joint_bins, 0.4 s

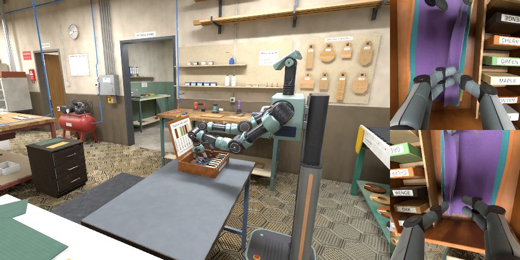R joints 51 -14 43 -1 -105 12, 593 -77 863, -22 10 -97, 97 -1 -22, 25, tips 0 -21 145, 12 21 147, -12 21 147. L joints 41 -13 58 7 -104 11, 587 59 859, -12 -27 -96, -99 1 12, 0, tips 0 6 143, 12 -6 145, -12 -7 145. Torso joints 724. Base. Camera 14 1407 1458, 41 -88 -24, -91 -42 0

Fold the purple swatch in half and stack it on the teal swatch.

131 127 122 128 131 130 51 128 128 128 128 128 128 128 128 128 127 129 131 129 127 128 0 128 128 128 128 128 128 128 128 128 128 128 128 128
